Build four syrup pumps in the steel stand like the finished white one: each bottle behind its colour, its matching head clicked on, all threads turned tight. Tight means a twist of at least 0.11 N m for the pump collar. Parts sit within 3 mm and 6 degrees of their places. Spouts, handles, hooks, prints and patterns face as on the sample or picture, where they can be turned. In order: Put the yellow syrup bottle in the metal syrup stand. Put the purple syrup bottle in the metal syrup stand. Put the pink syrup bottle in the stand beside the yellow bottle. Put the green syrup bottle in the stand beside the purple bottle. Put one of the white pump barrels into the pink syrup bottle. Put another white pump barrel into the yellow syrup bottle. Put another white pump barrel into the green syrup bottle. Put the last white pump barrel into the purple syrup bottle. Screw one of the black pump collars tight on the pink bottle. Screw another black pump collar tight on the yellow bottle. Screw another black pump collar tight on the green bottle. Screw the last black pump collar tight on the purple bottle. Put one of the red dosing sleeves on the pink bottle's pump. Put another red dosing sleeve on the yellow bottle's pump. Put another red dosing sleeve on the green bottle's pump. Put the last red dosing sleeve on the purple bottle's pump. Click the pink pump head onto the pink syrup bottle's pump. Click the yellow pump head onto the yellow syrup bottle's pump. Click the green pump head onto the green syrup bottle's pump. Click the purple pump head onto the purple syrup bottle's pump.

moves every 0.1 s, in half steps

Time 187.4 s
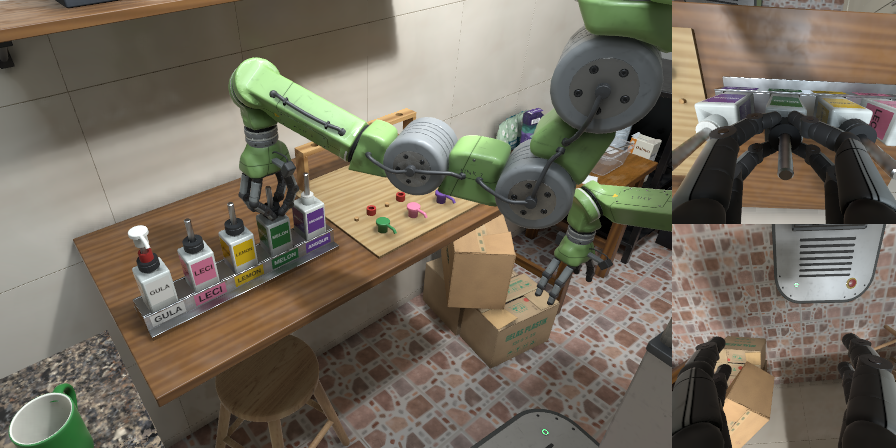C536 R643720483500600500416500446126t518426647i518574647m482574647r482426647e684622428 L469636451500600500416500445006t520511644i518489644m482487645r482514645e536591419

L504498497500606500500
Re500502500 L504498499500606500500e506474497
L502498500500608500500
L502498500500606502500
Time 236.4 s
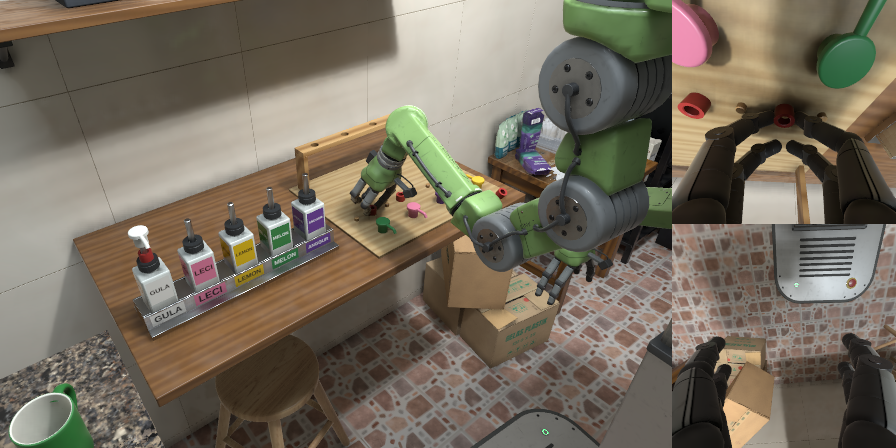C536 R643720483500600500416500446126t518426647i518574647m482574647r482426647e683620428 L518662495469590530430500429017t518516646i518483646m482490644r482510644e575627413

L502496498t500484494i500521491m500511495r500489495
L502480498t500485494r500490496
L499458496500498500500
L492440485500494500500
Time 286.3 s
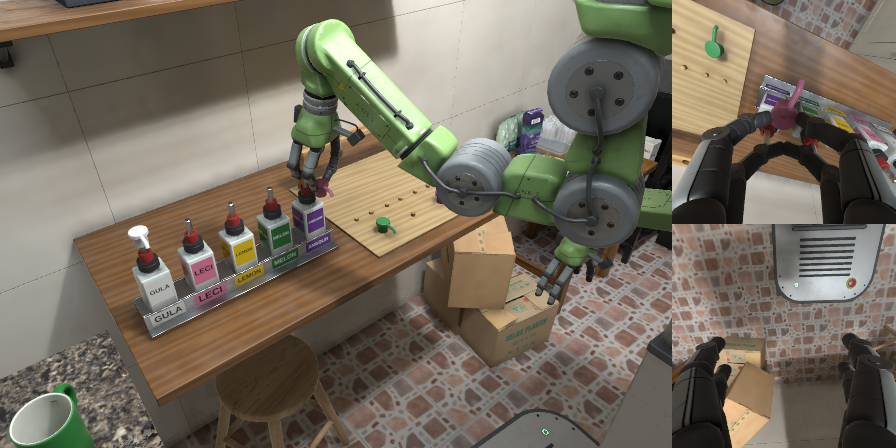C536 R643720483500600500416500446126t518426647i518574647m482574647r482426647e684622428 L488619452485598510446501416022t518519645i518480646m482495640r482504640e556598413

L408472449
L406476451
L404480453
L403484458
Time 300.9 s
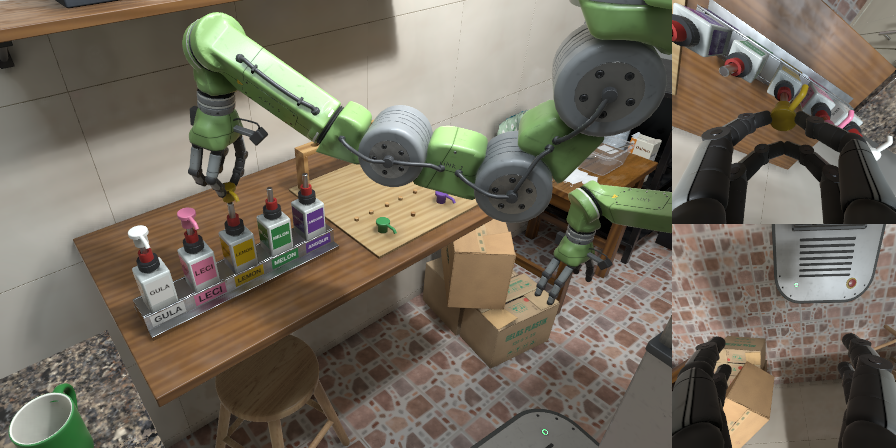C536 R643720483500600500416500446126t518426647i518574647m482574647r482426647e684624427 L449613440483598508462501407022t519518646i518480646m482496641r482505641e526584414

L498498500498500502500t499465480i500549467m500531477r500469477
Lt499471485i501543475m500525484r500475484
Lt500477489i501536482m500517490r500483490
Lt500482493i501528488m500510495r500490495
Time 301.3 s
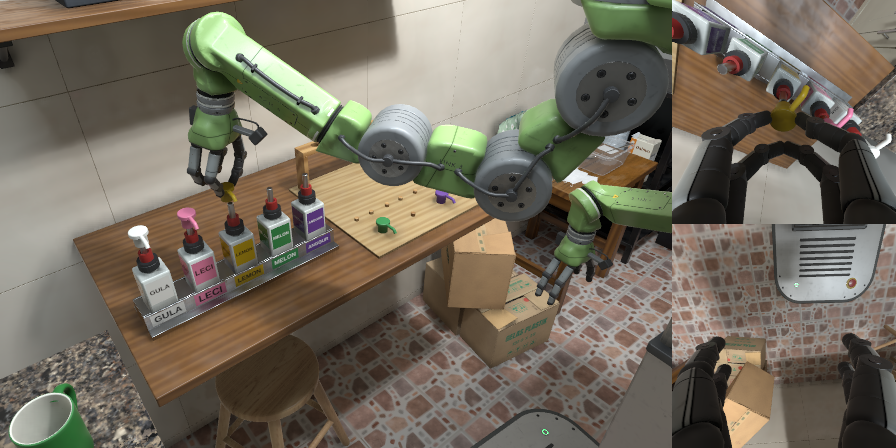C536 R643720483500600500416500446126t518426647i518574647m482574647r482426647e684624427 L448613440482598507462500407023t518518646i518479646m482496641r482506641e526584414

L506502501501496504500
L510504501499494506500t500482493
L510502501
L508500501500498502500
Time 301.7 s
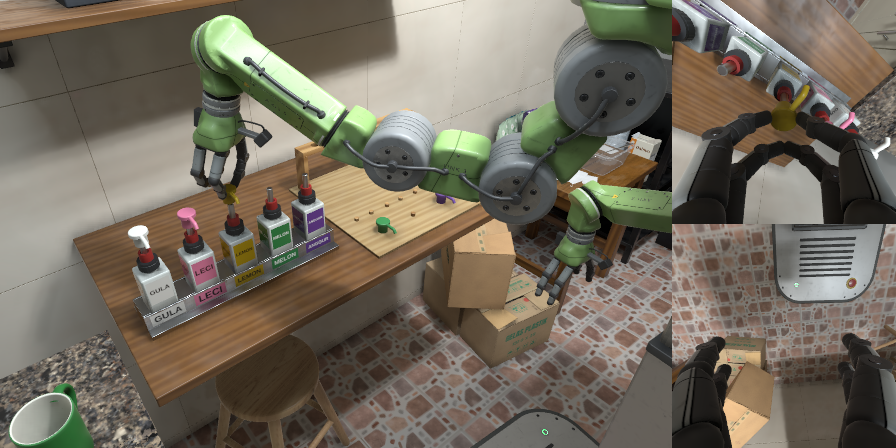C536 R643720483500600500416500446126t518426647i518574647m482574647r482426647e684624427 L449614440480598506465499406023t518519646i518480646m482495642r482506641e528586414

L504506499
L502512500
L502512500
L502510500
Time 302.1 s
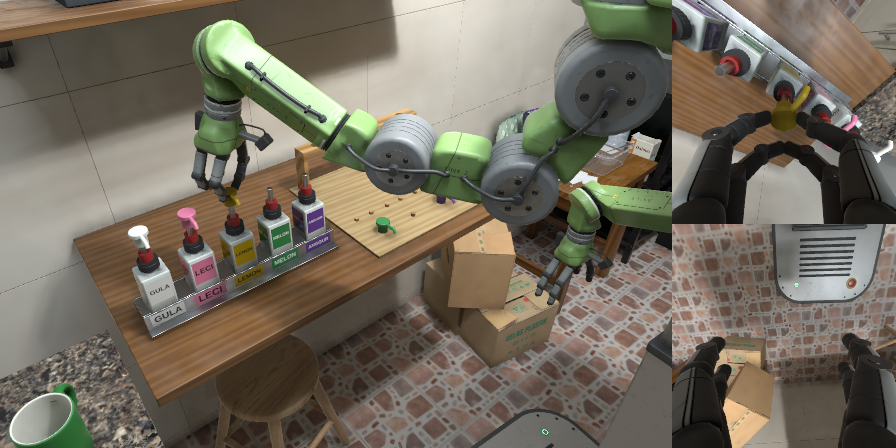C536 R643720483500600500416500446126t518426647i518574647m482574647r482426647e684624427 L449616440479598506465499406023t518519646i518480646m482495642r482506641e528588414

L504516499t500477490i500533484m500516491r500484491
L504524499t500473487i500538479m500521487r500479487
L502528500t500470484i500542475m500525483r500475484
L500532500t501466481i500546471m500529479r500471480
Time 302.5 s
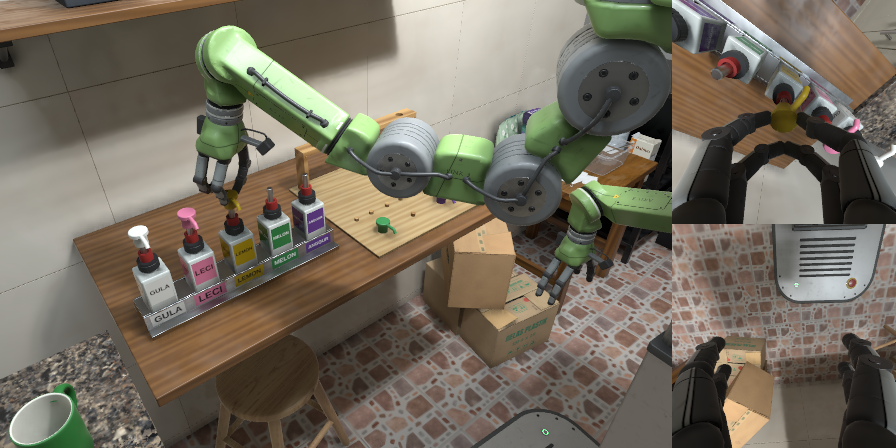C536 R643720483500600500416500446126t518426647i518574647m482574647r482426647e684624427 L449618440479597506465499406023t518519646i518480646m482496641r482506641e528589414

L500538502t501463479i500549467m500532476r500468476
L500538502t501462477i500551465m500534474r500466474
L500538502
hold
hold
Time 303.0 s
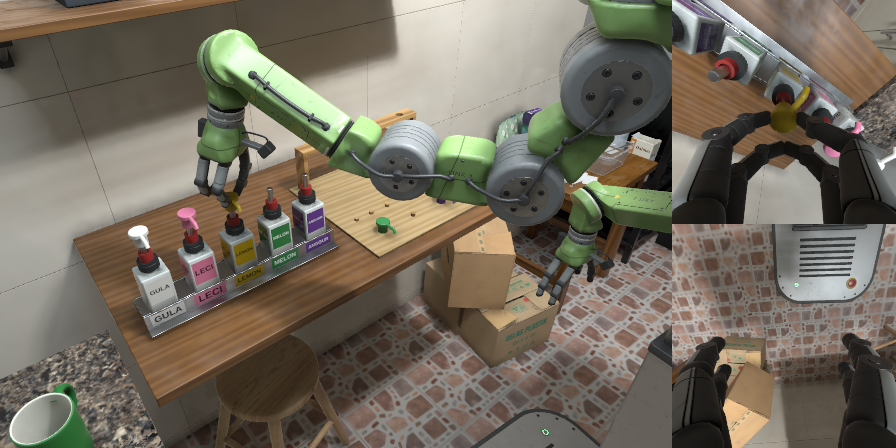C536 R644720483500600500416500446126t518426647i518574647m482574647r482426647e684624427 L449619440478597506465498406022t518518646i518480645m482496641r482505641e528591414

hold
hold
L502518502500500500500
L504500499t500471485i500541477m500526482r500473482
L502498500t500489496i500516495m500510495r500490495
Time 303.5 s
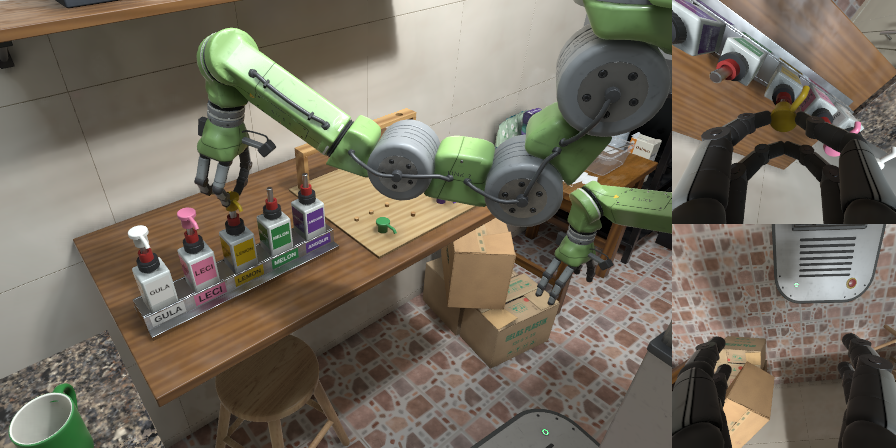C536 R643720483500600500416500446126t518426647i518574647m482574647r482426647e684624427 L449618440479598506465498406022t518518646i518480646m482496641r482506641e529590414

L502500500502500502500t500501500i500500501m500500501r500500501
Lt500501500i500499500m500499500r500501500
Lt500501500i500499500m500499500r500501500
Lt500501499i500498499m500499499r500501499
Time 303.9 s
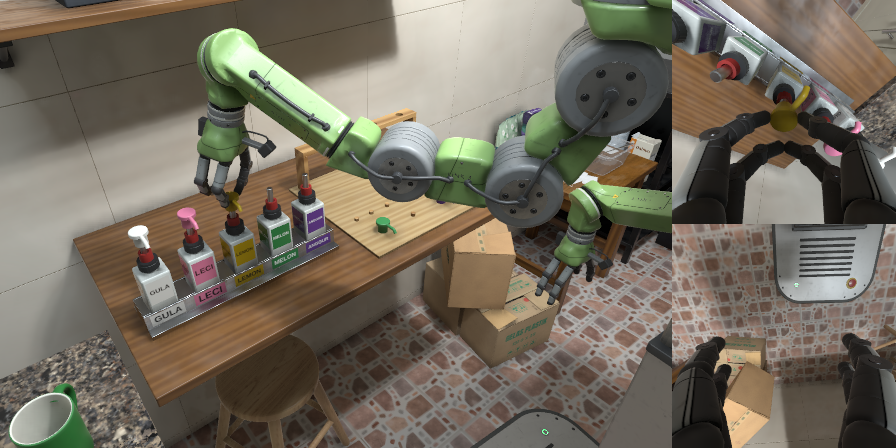C536 R643720483500600500416500446126t518426647i518574647m482574647r482426647e684624427 L450618440478597507465499406027t518521646i518478646m482494642r482508642e529591414

Lt500505500i500495500m500493501r500508501
Lt500508500i500493500m500485503r500514503
Lm500483504r500515504
Lt500502500i500498500m500486503r500512503
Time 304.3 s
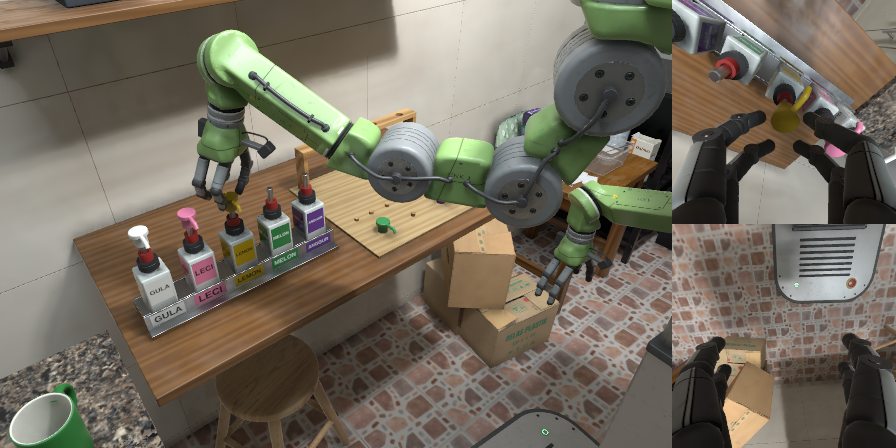C536 R643720483500600500416500446126t518426647i518574647m482574647r482426647e684624427 L449619440478597507465499406041t518529646i518471646m482480645r482521645e529591414

Lt500499501i500501501r500507502
Lm500496501r500504501
Lm500497501
Li500501500
Lr500501500
L502496500
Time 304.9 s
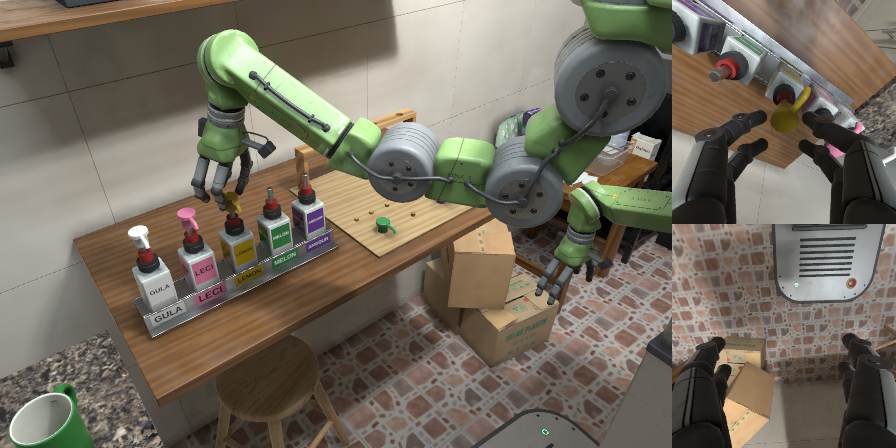C536 R643720483500600500416500446126t518426647i518574647m482574647r482426647e684624427 L449619440478597507465499406038t518527647i518473647m482473647r482526646e529591413

L504482499
L508468499t500501500i500499500m500499500r500502500
L524468499
L545478502500502500500r500501500
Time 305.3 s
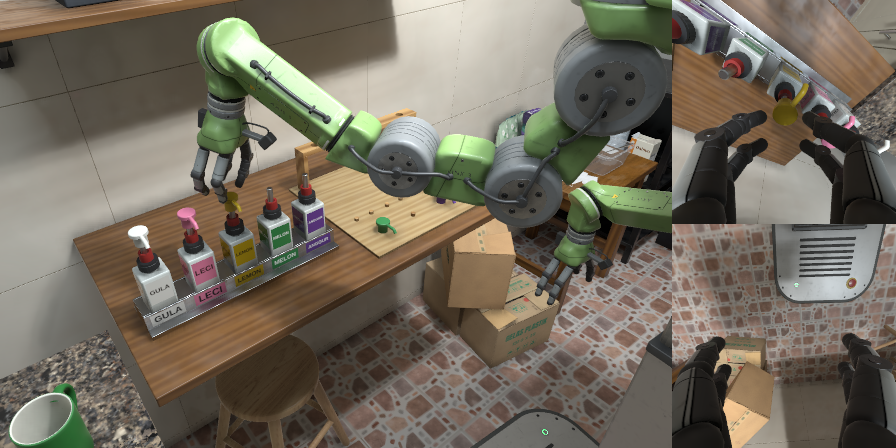C536 R643720483500600500416500446126t518426647i518574647m482574647r482426647e684624427 L451614440478597507465499406039t518528647i518473647m482473647r482528646e530589413

L573492503500504498500
L594504505500504498500
Re500502500 L603516513498506498500e583520490
L604524523500506498500
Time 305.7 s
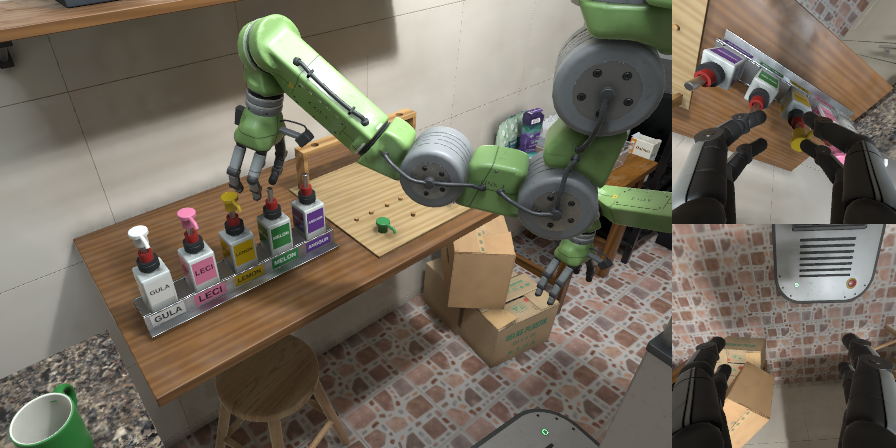C536 R643720483500600500416500446126t518426647i518574647m482574647r482426647e684624427 L468615441478597508462499407040t518528647i518472647m482472647r482528646e544593412

L601530530499506496500
L598536536499506496500
L593538541499508496500
L589540544499508496500
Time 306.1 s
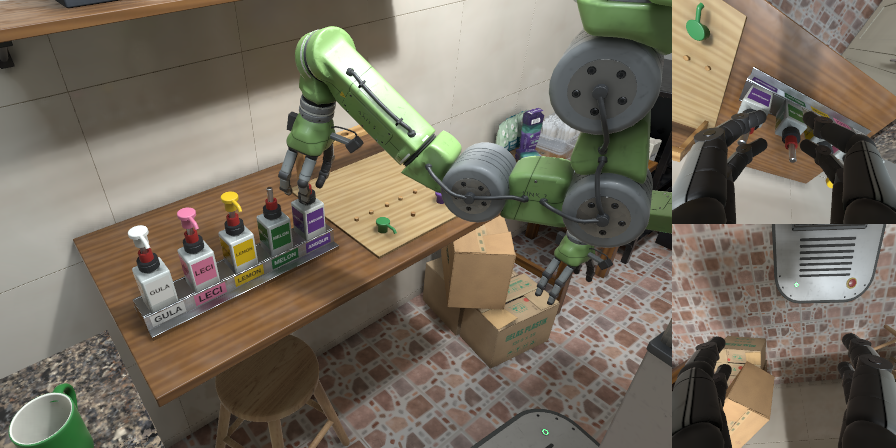C536 R643720483500600500416500446126t518426647i518574647m482574647r482426647e684624427 L489622449479597508458499409040t518528647i518472647m482472647r482528646e559600410

L588544548499508496500
L588546550499508496500
L582548553499508496500e542526496
L575550558500506498500e534526499
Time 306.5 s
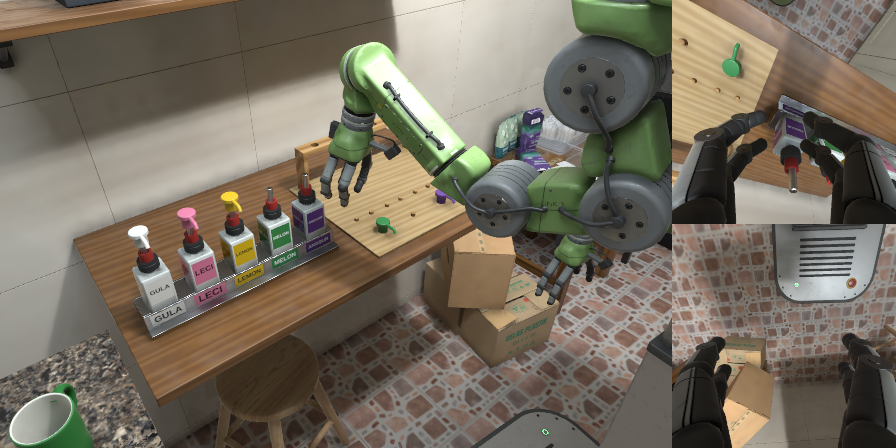C536 R643720483500600500416500446126t518426647i518574647m482574647r482426647e684624427 L507631460482598509453499412040t518528647i518472647m482472647r482528646e569606409

L567554561500506498500
Re495484507 L560558562502506498500
L549562558502506498500
L537564549
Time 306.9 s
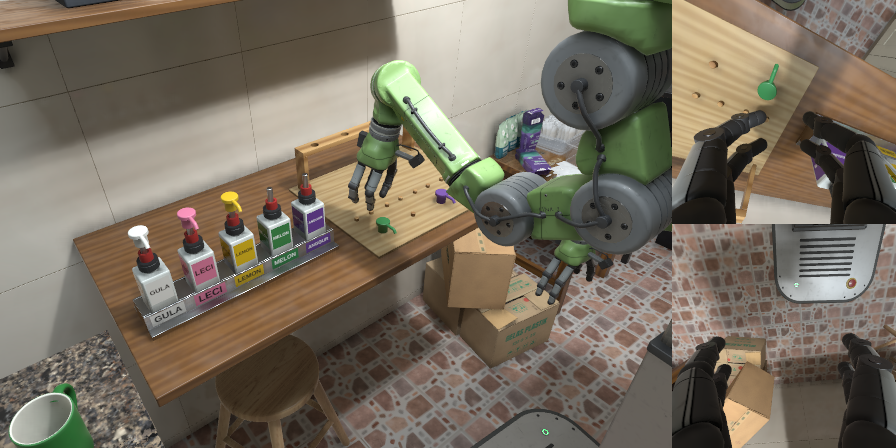C536 R643719483500600500416500446126t518426647i518574647m482574647r482426647e684622428 L519643473483598509449499414040t518528647i518472647m482472647r482528646e573612411

L522558529502502498500
L510542513
L504522501
L502506498
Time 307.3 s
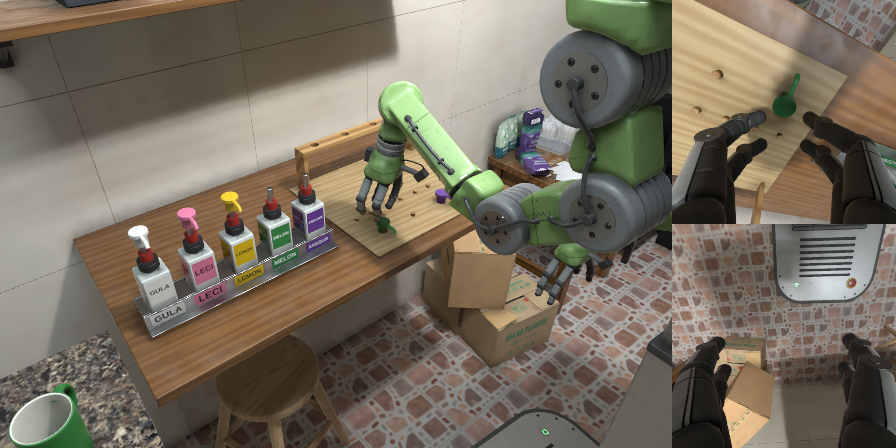C536 R643720483500600500416500446126t518426647i518574647m482574647r482426647e684622428 L522653477484598510449500414040t518528647i518472647m482472647r482528646e574617411

hold
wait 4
L500498498
hold
hold
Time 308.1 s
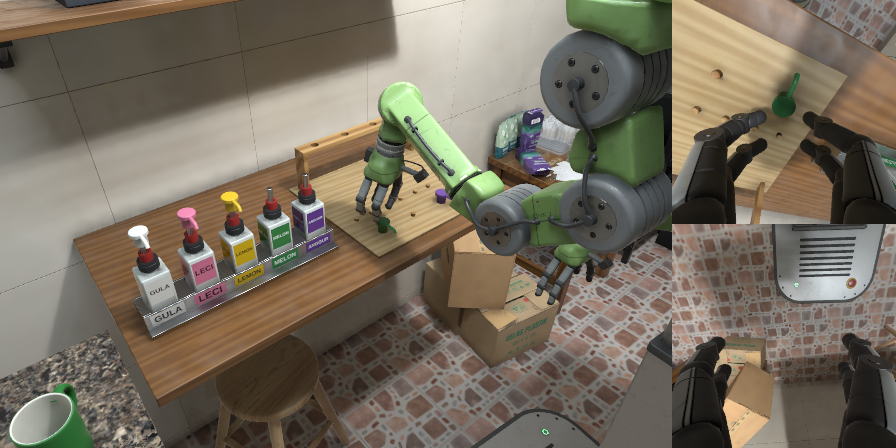C536 R643720483500600500416500446126t518426647i518574647m482574647r482426647e684622428 L522653477484598510449500414040t518528647i518472647m482472647r482528646e574617411

hold
L500514500500504500500
L502530502500506500500
L502532502
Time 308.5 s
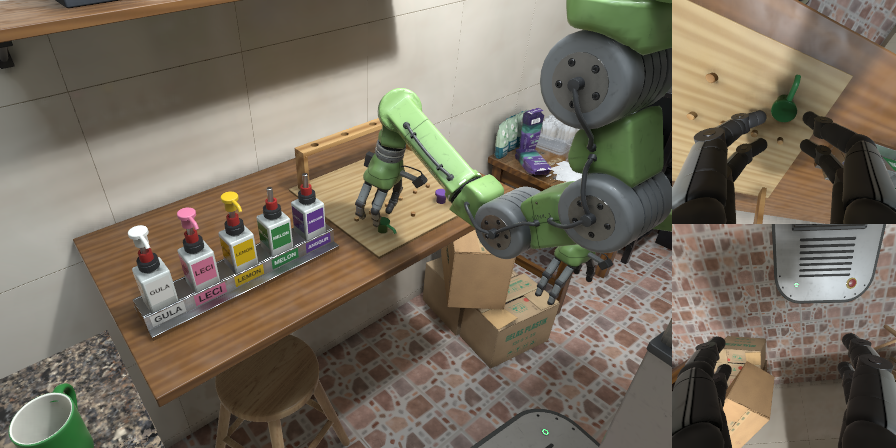C536 R643720483500600500416500446126t518426647i518574647m482574647r482426647e684622428 L522656477484598510447500415040t518528647i518472647m482472647r482528646e574619411

L502524500
L502514498
hold
hold
Lt500496500i500503500m500503500r500498500
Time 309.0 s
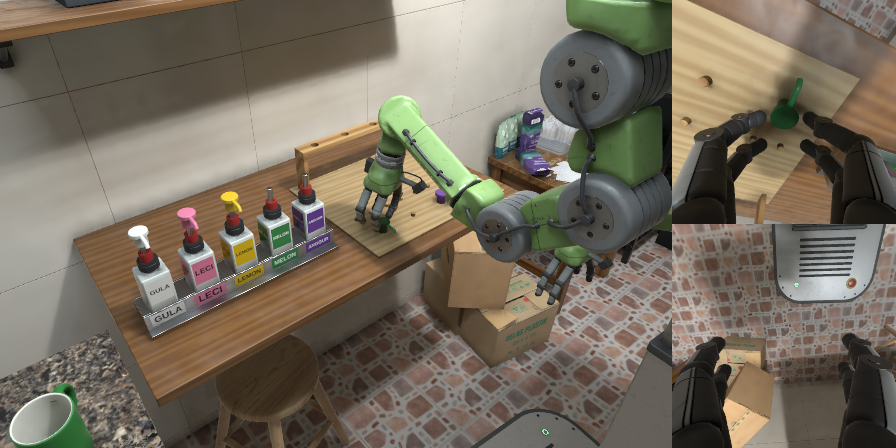C536 R643720483500600500416500446126t518426647i518574647m482574647r482426647e684622428 L522660477484598510446500416040t518528647i518472647m482472647r482528646e575620410

Lt500491500i500509500m500509500r500492500
Lt500487500i500513500m500512500r500488500
Lt500494500i500506500m500507500r500489500
Lt500500499i500501499m500506500r500495500
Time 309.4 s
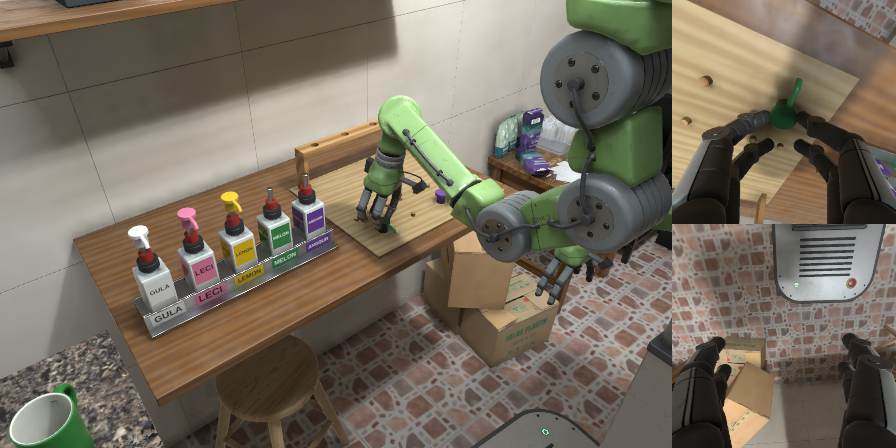C536 R643720483500600500416500446126t518426647i518574647m482574647r482426647e684622428 L522660477484598510446500416027t518521648i518478648m482481647r482520647e575620410

Lt500490496i500513495m500509496r500492497
Lt500475489i500534484m500529485r500473486
Lt500463480i500549469m500543470r500458471
L502496500t500460475i500553461m500539469r500460469
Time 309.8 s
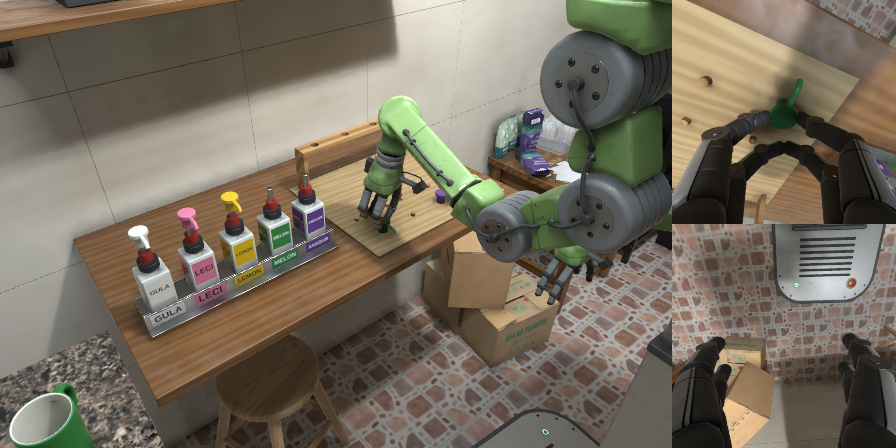C536 R643720483500600500416500446126t518426647i518574647m482574647r482426647e684622428 L522660477484598510446500416024t518519647i518479647m482495641r482506642e575620410

L502478500i500553462m500535473r500465473
L498456498t500461476m500534474
L488436490
L477422479
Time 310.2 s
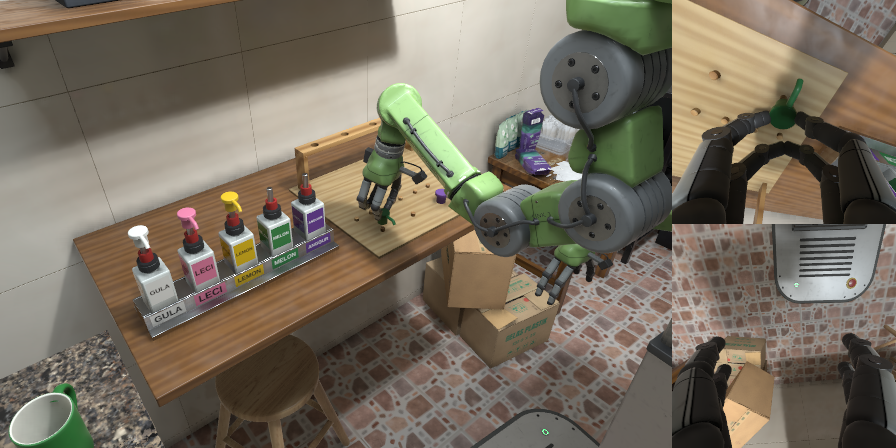C536 R643720483500600500416500446126t518426647i518574647m482574647r482426647e684622428 L521652477484598510446500416023t518518646i518479646m482496640r482505641e574617411

L463414467
L452414459
L444418452
L440422450
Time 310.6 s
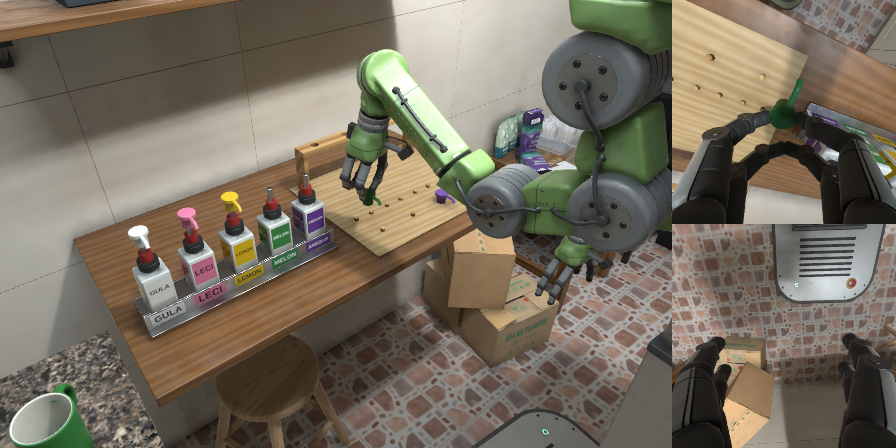C536 R643720483500600500416500446126t518426647i518574647m482574647r482426647e684622428 L513636470484598511446501416023t518518646i518479646m482496641r482505641e569607412

L434426451
L429432454
L421440459
L416448466
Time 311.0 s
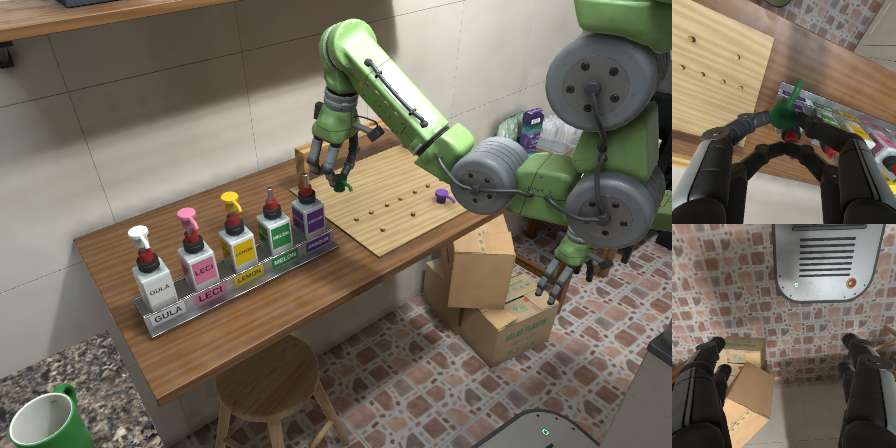C536 R643720483500600500416500446126t518426647i518574647m482574647r482426647e684622428 L496620459485598511446501416023t518518646i518479646m482496641r482505641e560596413

L409460475
L405470484
L401480488
L408486491
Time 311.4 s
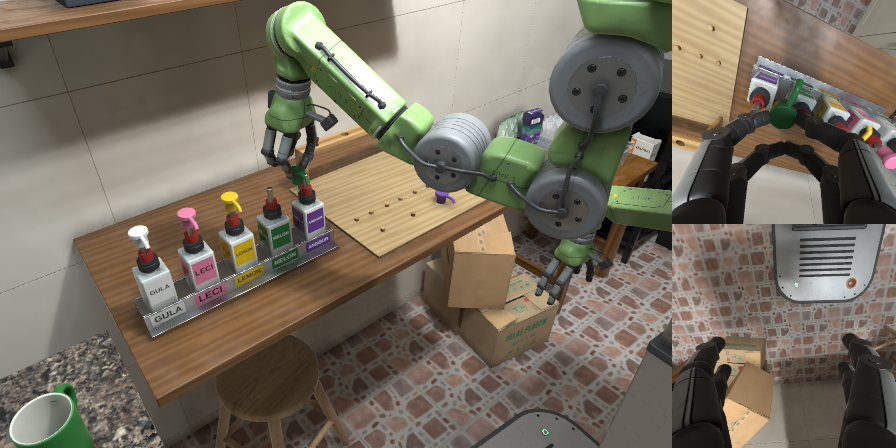C536 R643720483500600500416500446126t518426647i518574647m482574647r482426647e684622428 L476613455485598510446500416023t518518646i518479646m482496641r482505641e545588416

L430494494501500504500
L457502496
L482502499
hold
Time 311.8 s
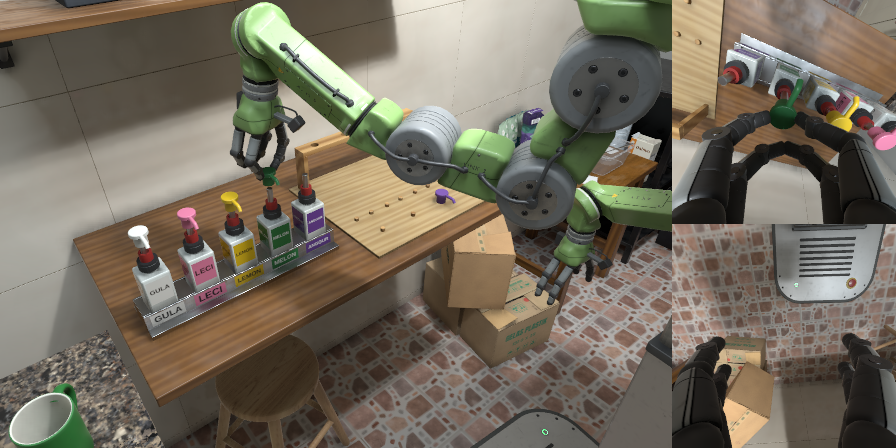C536 R643720483500600500416500446126t518426647i518574647m482574647r482426647e684622427 L465613454485598510446500416022t518518646i518479646m482496641r482505641e537586418

hold
hold
hold
L502500500
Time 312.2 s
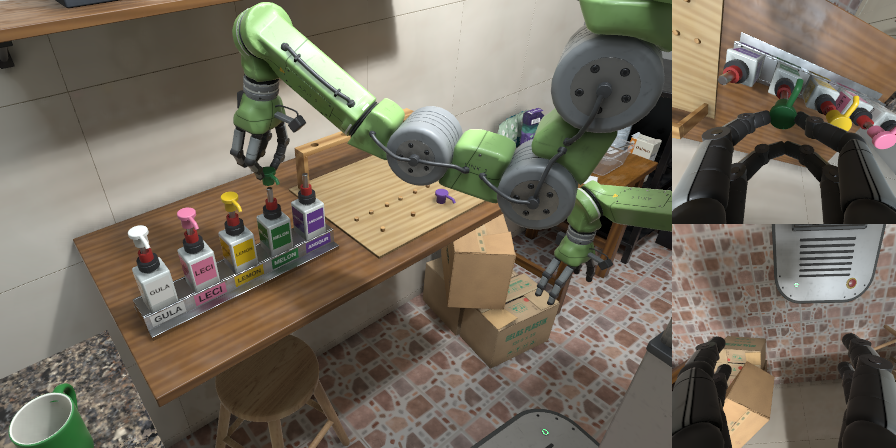C536 R643720483500600500416500446126t518426647i518574647m482574647r482426647e684622428 L465613454484598510446500416023t518518646i518479646m482496641r482505641e537587418

hold
L504500499
hold
hold
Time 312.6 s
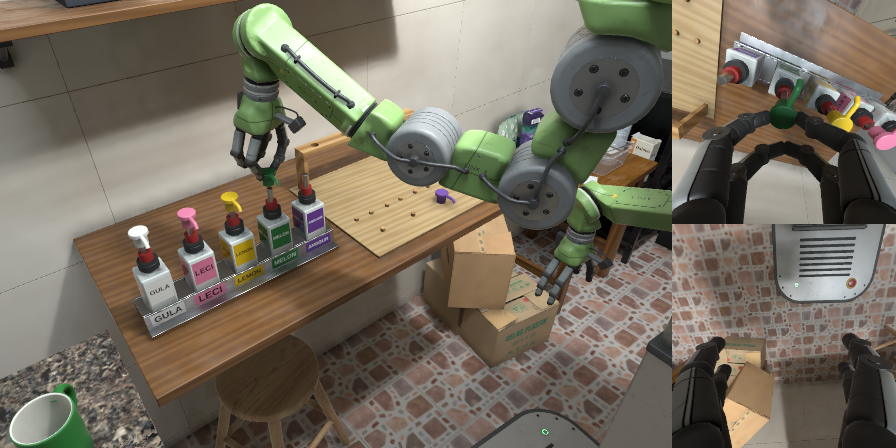C536 R643720483500600500416500446126t518426647i518574647m482574647r482426647e684622428 L465613454484598510446500416023t518518646i518479646m482496641r482505641e537587418

hold
L502500498502496500500
L501502496504494499500
L501502496
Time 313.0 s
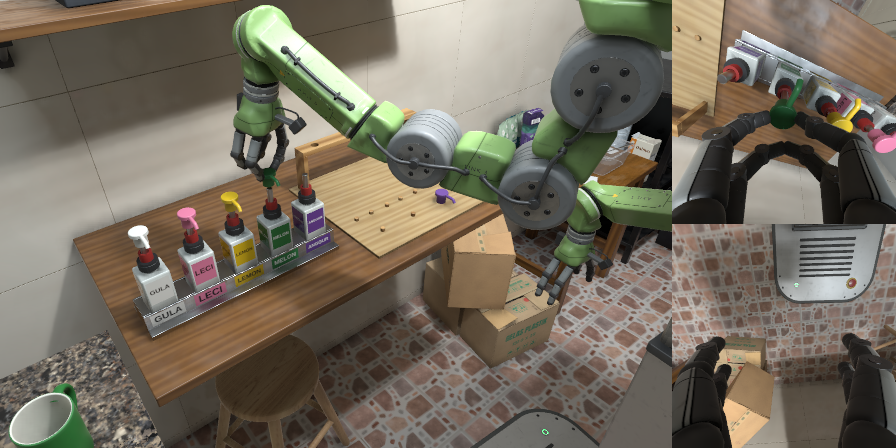C536 R643720483500600500416500446126t518426647i518574647m482574647r482426647e684622428 L465614454484598511448501414022t518518646i518479646m482496641r482505641e537588418

L504502497500498500500
L504506499
L504512499
Re500502500 L502512500e504504497
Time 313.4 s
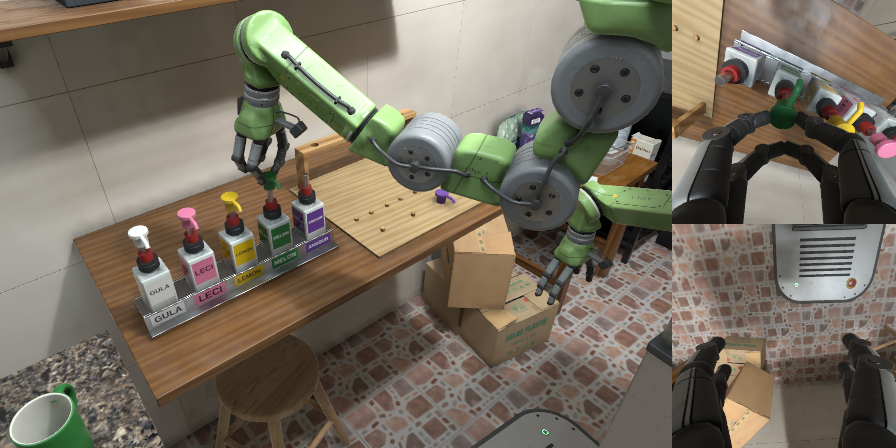C536 R643720483500600500416500446126t518426647i518574647m482574647r482426647e684622428 L465616454484598511449501414023t518518646i518479646m482496641r482505641e537589418

L502508498
L504512497
L502520500
L502526500
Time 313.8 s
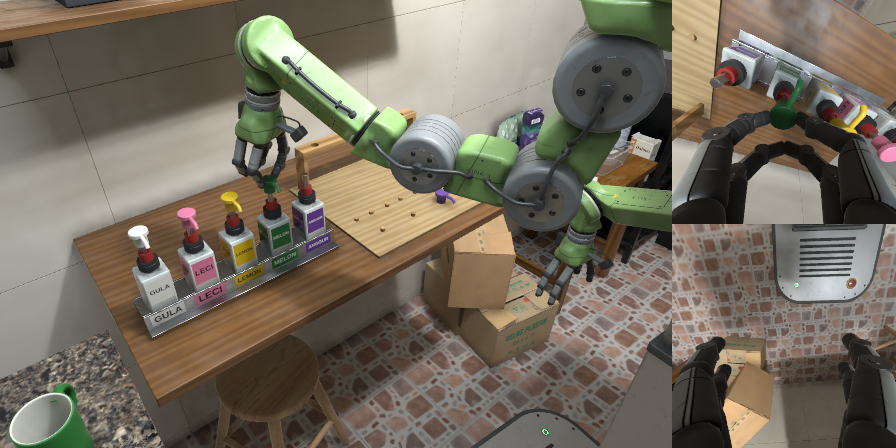C536 R643720483500600500416500446126t518426647i518574647m482574647r482426647e684622427 L465617453483598511449501414023t518518646i518479646m482496641r482505641e538590417

L502528500
L502536500
L502540502
L500534502
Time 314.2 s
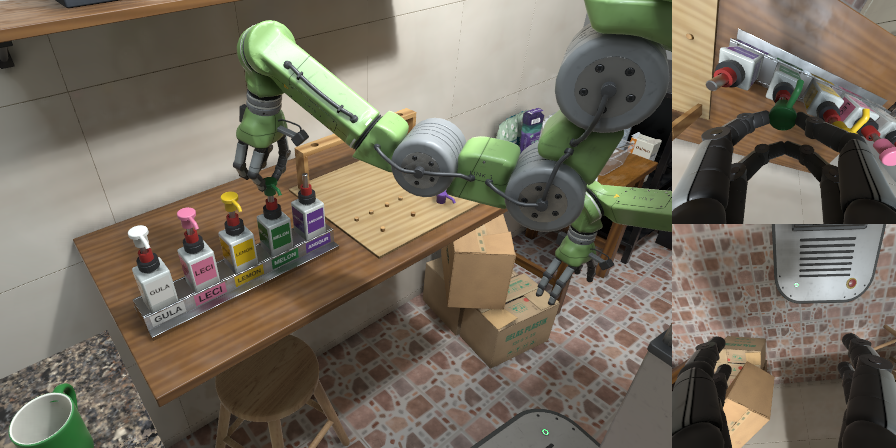C536 R644720483500600500416500446126t518426647i518574647m482574647r482426647e684622428 L465619453482598511449500414023t518518646i518479646m482496641r482505641e538591417

hold
hold
L502514500
L504498499500500500500t501470484i500544475m500527481r500472481
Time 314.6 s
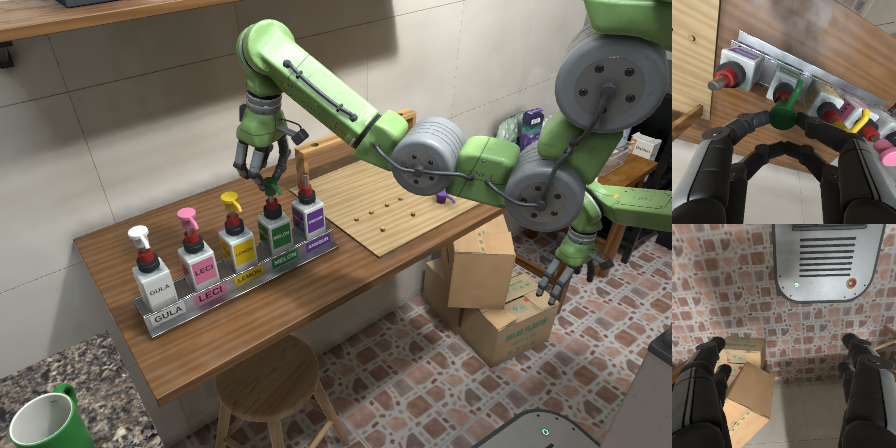C536 R643720483500600500416500446126t518426647i518574647m482574647r482426647e684622428 L465619453483598511449501414023t518518646i518479646m482496641r482506641e538591417

L502498500t500489496i500517495m500510495r500489495
L502498500t500501500i500500501m500500501r500500501
Lt499501500i500499500m500499500r500501500
Lt500501500i500499500m500499500r500501500
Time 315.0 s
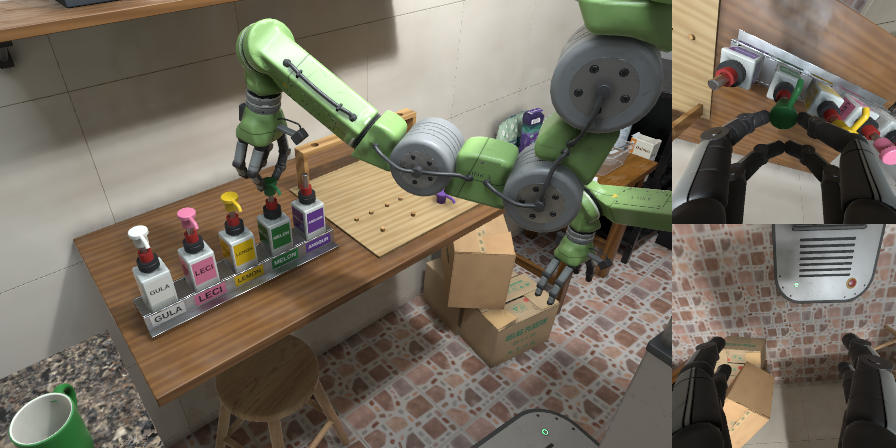C536 R643720483500600500416500446126t518426647i518574647m482574647r482426647e684622427 L465618453483598511449501414028t518521646i518477647m482494642r482508643e539591417

Lt500501499i500498499m500499499r500501499
Lt500505500i500495500m500492501r500507501
Lt500508500i500493499m500485503r500514502
Li500495499m500483504r500515503
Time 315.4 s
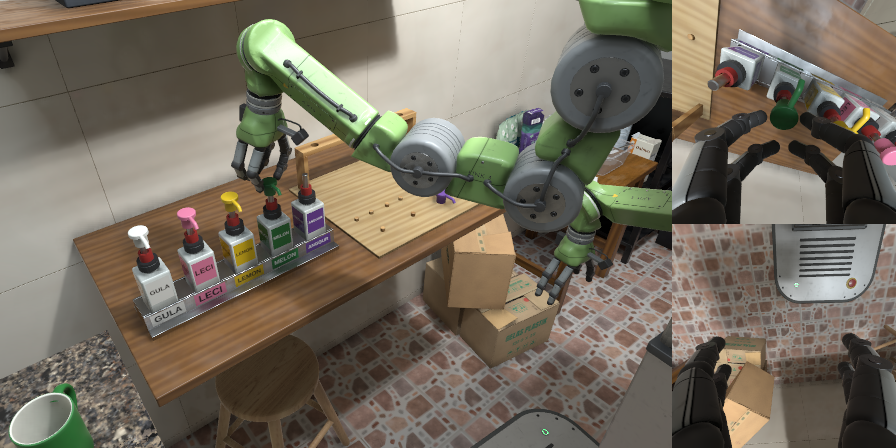C536 R643720483500600500416500446126t518426647i518574647m482574647r482426647e684622427 L465619453483598511449501414036t518525646i518473647m482488643r482513643e539591417

Lt500503501i500499500m500487504r500512503
Lt501499500i500502500m500492502r500508502
hold
Lm500497500
hold
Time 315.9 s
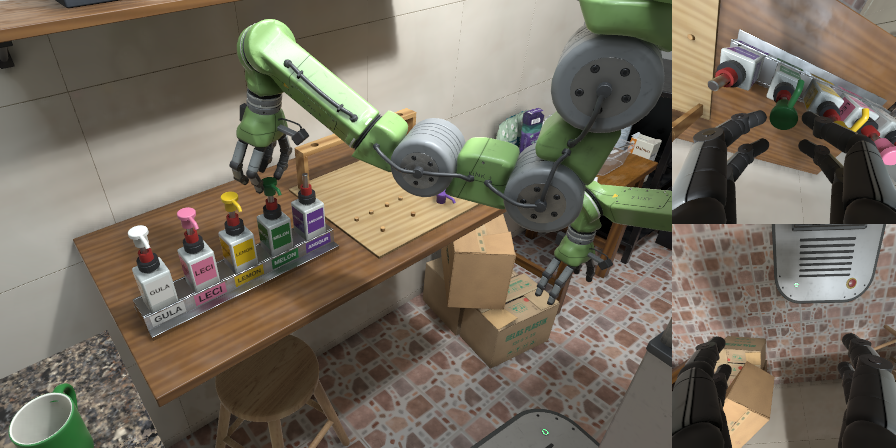C536 R643720483500600500416500446126t518426647i518574647m482574647r482426647e684622427 L465618453483598511449501414038t519527646i518473646m482474646r482526646e539591417

hold
hold
hold
L504496497
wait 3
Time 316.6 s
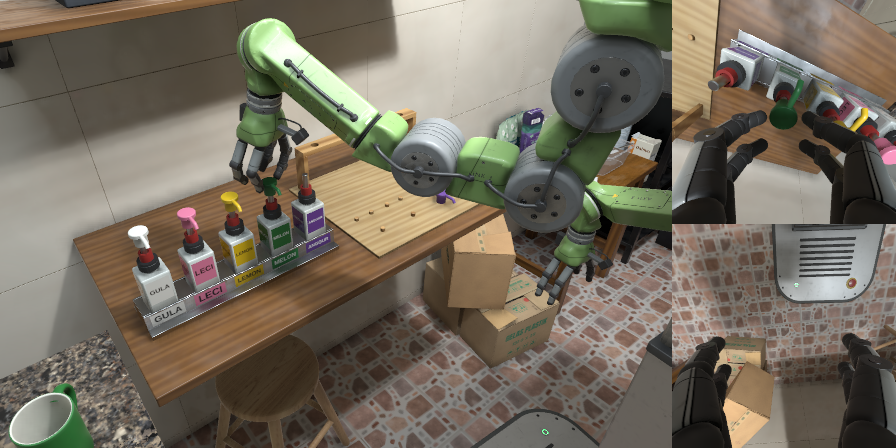C536 R643720483500600500416500446126t518426647i518574647m482574647r482426647e684622427 L465618453483598511449501414038t519527646i518473646m482473646r482526646e539591417

L504482499
L506468501t500501500i500499500m500499500r500502500
L522468509500502500500
L539480521500506500500
